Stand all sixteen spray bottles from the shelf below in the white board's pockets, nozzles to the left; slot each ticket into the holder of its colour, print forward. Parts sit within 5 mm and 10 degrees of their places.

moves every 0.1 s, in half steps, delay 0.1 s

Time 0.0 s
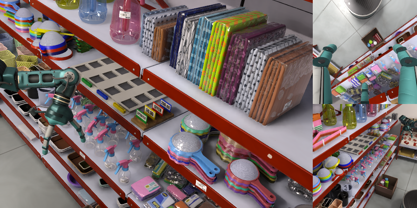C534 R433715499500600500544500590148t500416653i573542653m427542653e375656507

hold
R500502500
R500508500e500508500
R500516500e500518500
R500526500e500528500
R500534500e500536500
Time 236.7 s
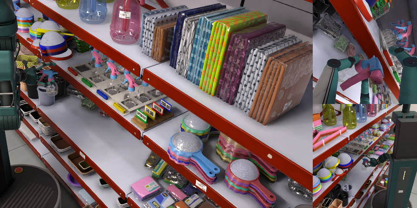C534 R386738655581527552558451435067t500475652i563537652m476514655e366741558

R513410500500544500500
R513412500500544500500
R514412498500542500500
R518412500500542500500
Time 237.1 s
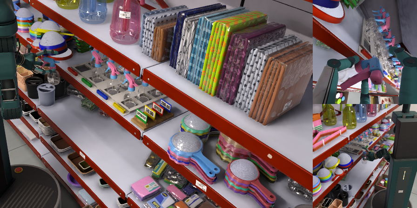C534 R389720653593527525536452420067t500475652i563537652m476514655e357741583

R526416501500542500500
R540426510501542498500
R550438520502540496500
R562452532500540496500
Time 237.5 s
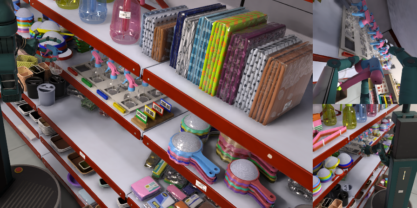C534 R396703653596527497511452413067t500475652i563537652m476514655e352734608

R570468538500540496500
R578486542501540494500
R581500544503538495500
R579508543501536498500
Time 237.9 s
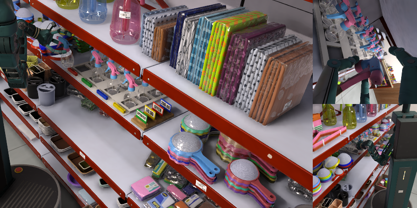C534 R410698660592523469483452414067t500475652i563537652m476514655e359726623

R570512538500532500500
R556514531502524501500
R541516522502516501500
R521510512
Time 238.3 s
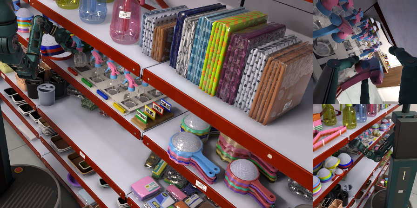C534 R424700667583523449464453420067t500475652i563537652m476514655e366719631

hold
hold
hold
R500502500
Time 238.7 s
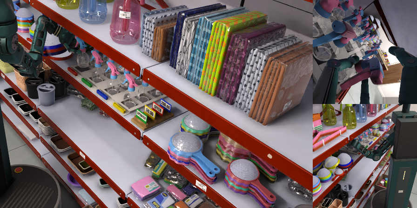C534 R425701668582523448463453420067t500475652i563537652m476514655e366719632

hold
R500504500499502502500
R500510500498506504500
R502518501496510505500
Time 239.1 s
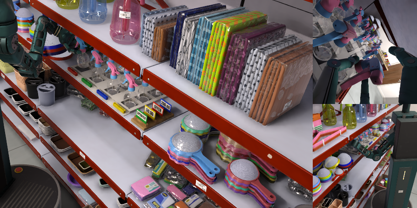C534 R425701668582524448463452420067t500475652i563537652m476514655e367719632

R502524501496508503500
R500524500499504502500
R498518499
R501512498
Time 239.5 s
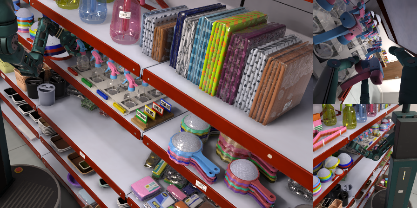C534 R425706668579525443460450423067t500475652i563537652m476514655e367719632

R505506498
R508504497
R505504498499500502500
hold
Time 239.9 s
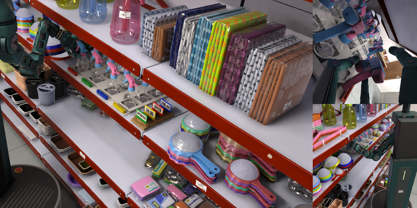C534 R426707667579524443460450423067t500476652i563537652m476514655e368719631

Rt500498500
Rt500497501
Rt500493500m495503500
Rt500495499m495503500
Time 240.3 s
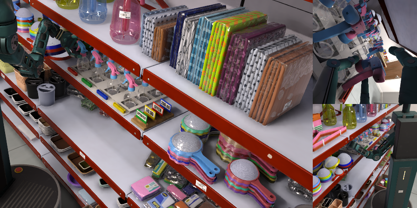C534 R426707667579525443460450423068t500473653i563537652m478513654e368719631

Rt500496498
Rt500494499m495503500
Rt500491500m496503499
Rt500492501
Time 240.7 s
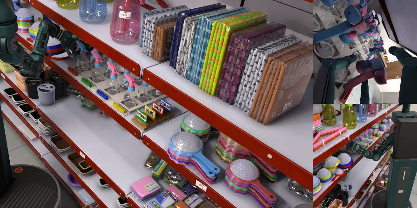C534 R427707667579525443461449423077t500466651i563537652m471516654e368719631

Rm497502499
Rm496502499
Rm496502499
hold
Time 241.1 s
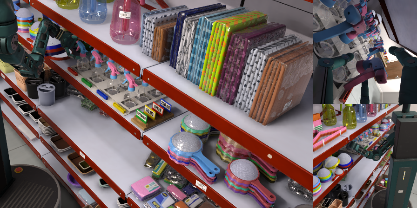C534 R427707667579525443461449423084t500460652i563537652m467519653e368719631

hold
hold
R503480499504502491500
R504458495510502483500
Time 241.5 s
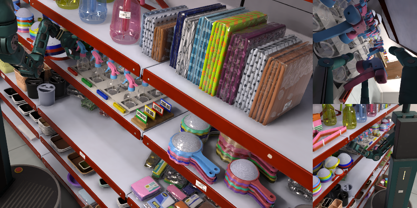C534 R427706667579524443459451423086t500459652i563537652m465520653e368719631

R506436492516502477500
R508428488518500471500
R509432476519500469500
R511446459516500472500
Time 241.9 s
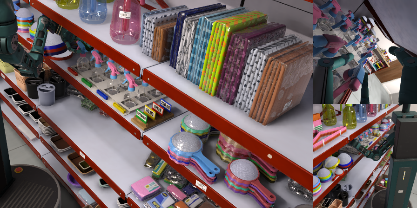C534 R428692665582516445451470418086t500459652i563537652m465520653e367720631

R521464433513500477500
R532480411512500484500
R543494401512500488500
R550502400511502492500
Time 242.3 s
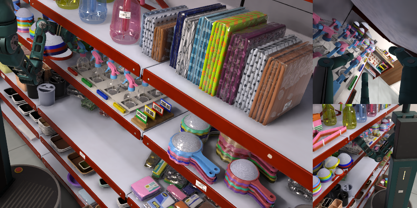C534 R435687648584511447449484416086t500459652i563537652m465520653e369727621

R555508400512504494500
R554510402512506497500
R552512401513506500500
R549512399513504502500
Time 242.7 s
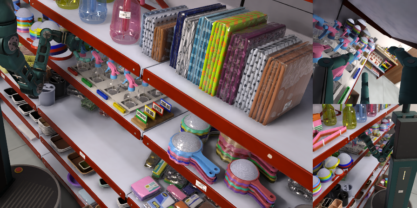C534 R446689628582514445446493416086t500459652i563537652m465520653e375733609

R548512396514504502500
R549512399516506503500
R556514403518508504500
R562516408517508506500
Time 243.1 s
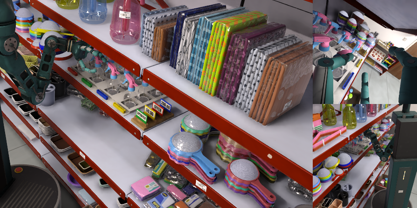C534 R456692607580522444442501418086t500459652i563537652m465520653e380736598

R568518410519510507500
R568518413519510507500
R570520414519508507500
R570520414517508506500
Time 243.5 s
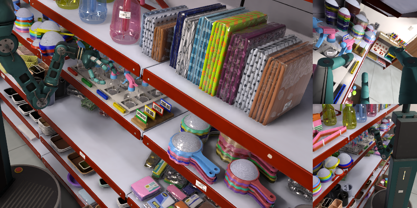C534 R470696588575534443437509423086t500459652i563537652m465520653e388736591

R574522416516508508500
R577522419518508509500
R579524423518506509500
R582526426516504508500
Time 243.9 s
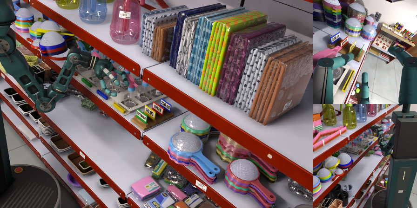C534 R486701571569545444432514428086t500459652i563537652m465520653e399733583

R585528430516504508500
R585528434516504508500
R578526440514502507500
R570522447513502506500
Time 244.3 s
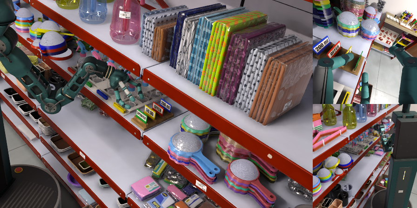C534 R503707557564555447429518432086t500459652i563537652m465520653e409727575

R553518459510502507500
R538512472506500505500
R519506487
R506502496
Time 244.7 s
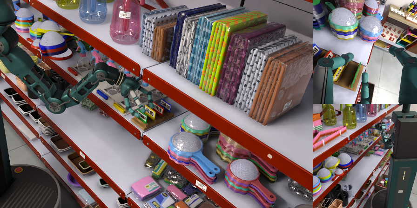C534 R512710551562561450428519433086t500459652i563537652m465520653e414723570

hold
hold
hold
Rt500511500i491495500m509495500
Rt500517501i478487502m511494501
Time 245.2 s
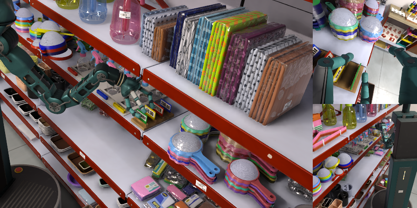C534 R512710551562560450428519433083t500461652i562536652m467519653e414723570

Rt500517501m511494501
Rt500514500i483490502m512493500
Ri485491501m510494499
Ri485491500
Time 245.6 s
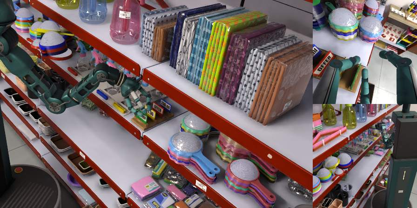C534 R512710551562560450428519433041t500481653i539523655m481511653e414723570

Ri485491499
Ri485491499
Ri486492498
hold
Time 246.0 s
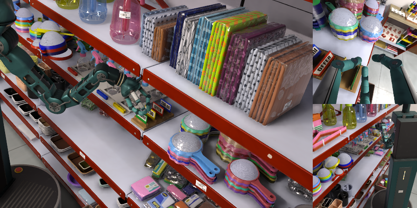C534 R512710551562560450428519433024t500482653i521512654m484509652e414723570

hold
hold
R502504501504500502500
R504510502506500505500
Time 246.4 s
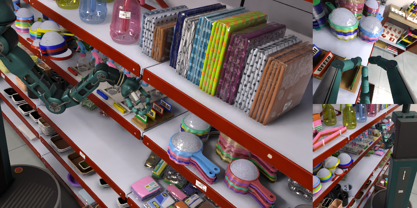C534 R512711551562561450428519433020t500482653i516509653m484509652e414723570

R504520502509498509500
R501526503513496511500
R498530504514496511500
R496526505514496511500
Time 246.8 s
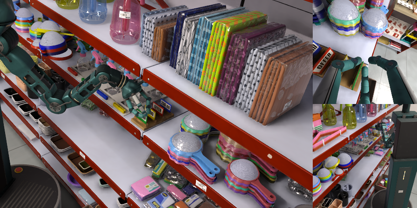C534 R512716552558569457428519434020t500482653i516509653m484509652e415722569

R496520503511498510500
R499514502505498507500
hold
R499502502502500501500
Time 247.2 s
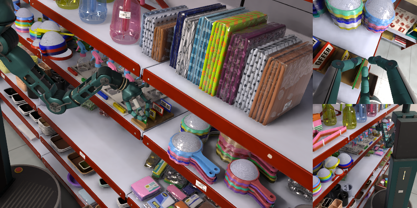C534 R511719552555574461428519433020t500482653i516509653m484509652e416722568

hold
hold
Rt500503500i497499500m503499500
hold
Rt500503500
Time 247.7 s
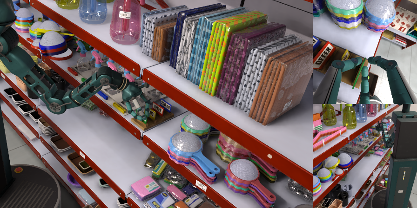C534 R511719552555574462428519434016t500484653i515508653m486508653e416722568

Rt500503500i497498500m503498500
Rt500504500i497498500
Rt500504500i497498500m503498500
Ri496498499m504498499
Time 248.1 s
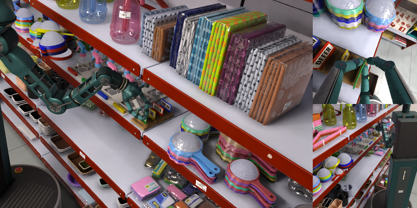C534 R511719552555574462428519434009t500488653i512507653m488507653e416722568

Rt500502500i495497499m504498499
Rt500503499i495497498m505497498
Rt500505498i494497497m505497498
Rt500506497i494497497m505497497
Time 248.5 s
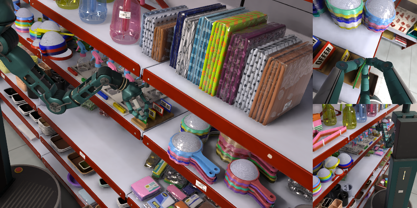C534 R511719552555574462428519434004t500488653i508505652m492505652e416722568

Rt500507497i494497497m506497497
R501496498t500507496i494497497
R501484498t500508496
R496470500
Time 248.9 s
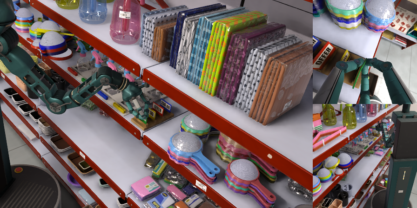C534 R511718552555574462428519434002t500489653i507504651m493504651e417721568

R473462505499500497500
R447462514
R425472535501500498500
R415482557502504501500
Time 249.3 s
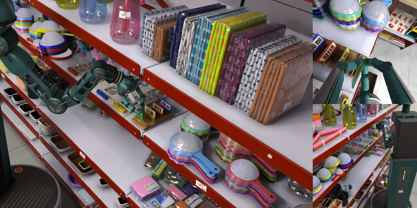C534 R502711555556573462428521434002t500489653i507504652m493504651e415723569

R412496571505506504500
R416506582504506506500
R419510585505504504500
R419510585505504504500
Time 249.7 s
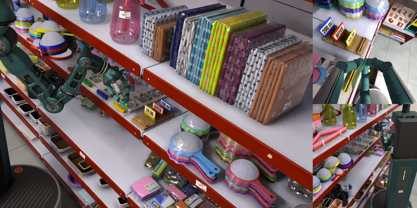C534 R484711571554575462426521436002t500489653i507504652m493504651e407728578

R419508585505504504500
R420506588
R422506589503502504500
R424506590
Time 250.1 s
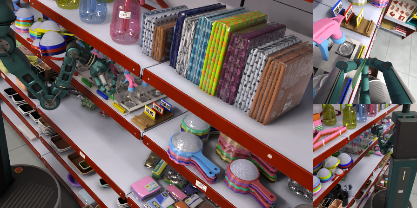C534 R468712589552577463424521438002t500489653i507504652m493504651e399732589

R424506590504502502500
R424504590
R424502588502498501500
R427498587502496501500
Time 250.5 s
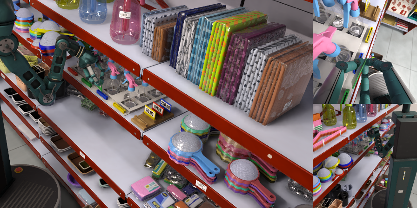C534 R452713608551578464424522439002t500489653i507504651m493504651e390733600

R434498581503492504500
R443500572506490505500
R461510554505490507500
R477518538504494506500
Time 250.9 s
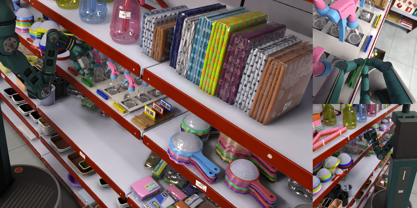C534 R440714623551580470427522435002t500489653i507504652m493504651e383732607

R493516519
R499506506
hold
hold
hold
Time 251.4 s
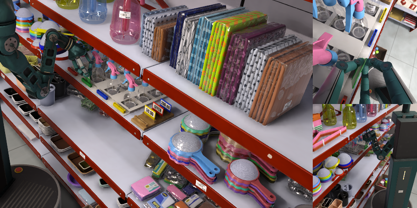C534 R439716625550581470428521434002t500489653i507504652m493504651e382732607

R499502497500494500500
R498506495501488498500
R500508496
R501508498499496502500
R504510502
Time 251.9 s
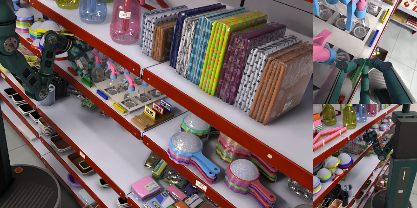C534 R439717625552581473431522431002t500489653i507504651m493504651e381734605

R504510502497500501500
R505510498
R504506495
R501506498495500497500
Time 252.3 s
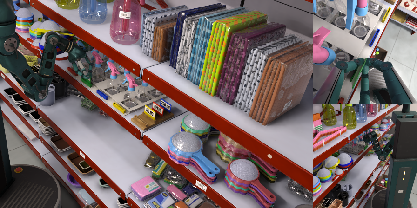C534 R440719625552581472431520430002t500489653i507504651m493504651e381734603

R498506504489502495500
R497508507488502492500
R497508507488502492500
R497510505492500494500
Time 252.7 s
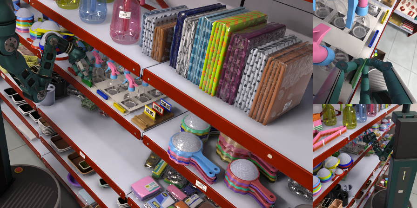C534 R439720625554577466431518430002t500489653i507504652m493504651e378735602

R498510504495500496500
hold
hold
R499500502
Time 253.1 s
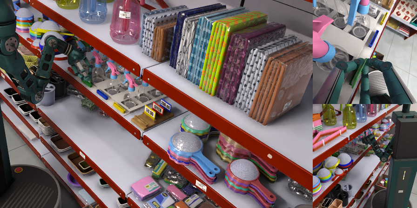C534 R439722626556574464431517429002t500489653i507504652m493504651e376736601

hold
hold
hold
Rt500497499i503501500m497501500
hold
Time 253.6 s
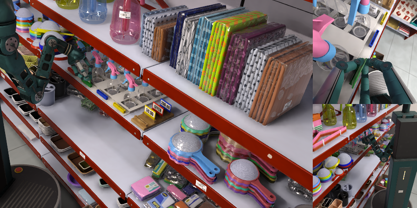C534 R439722626556574464431518429002t500489653i507504652m493504651e376736601

Rt500497500
Rt500496500i503501500m497501500
Rt500496500i503501500m497501500
Rt500496500
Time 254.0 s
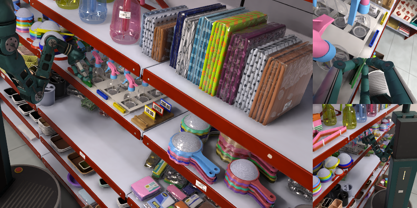C534 R439722626556574464431518429010t500484652i510506651m490506651e376736601

Rt500499500i503502500m496502500
Ri504502501m496502501
hold
hold
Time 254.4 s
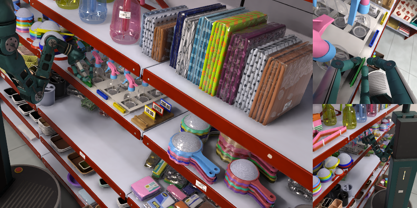C534 R439722626556574464431518429017t500482652i514508652m486508652e376736601

R502482496498498499500
R504466491496496500500
R520460472
R539466452496500498500
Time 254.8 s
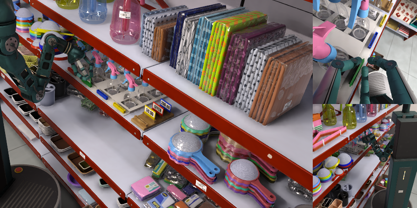C534 R440717625557574464433516428018t500482652i515508652m485509652e379734604

R558476435496502494500
R570486425495504493500
R574490420495506493500
R574490420497508492500
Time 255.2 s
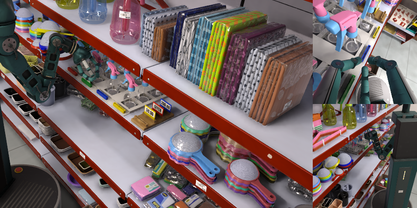C534 R452713611559571460432516429018t500482652i515509652m485509652e387734599

R573490422497506492500
R573490422495506493500
R574490420495506493500
R572492419497506492500
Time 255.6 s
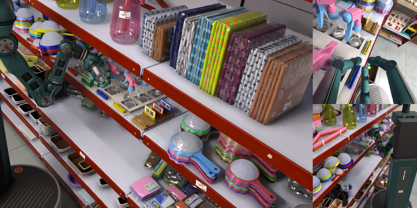C534 R468710594560567455429518432018t500482652i515509652m485509652e395733591

R572492419497504492500
R571490421496504494500
R573492422496504494500
R576494426496502494500
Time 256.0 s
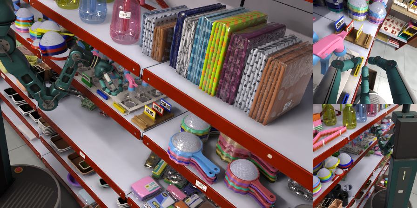C534 R483709578561563452428519434018t500482652i515509652m485509652e402731583

R582498431
R589500439497500496500
R592502447
R591504453
